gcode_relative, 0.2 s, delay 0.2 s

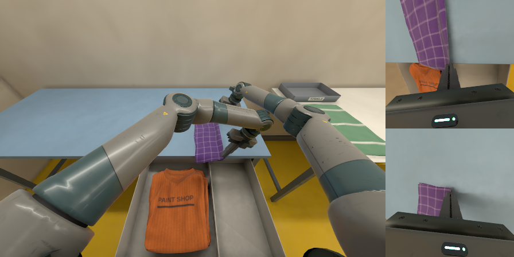R 814 -171 846, 11 42 -90, 1 -91 -42, 2. L 521 -171 845, -1 41 -91, 1 -91 -41, 2. Base. Head 0 45. Camera 138 -3 1426, 70 0 -71, 0 -100 0

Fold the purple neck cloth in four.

T1 G91 G1 X2.3 Y-4.7 Z0.6 A0.0 B0.0 C0.0 S0.0
T2 G91 G1 X2.0 Y0.9 Z-0.1 A0.0 B0.0 C0.0 S0.0
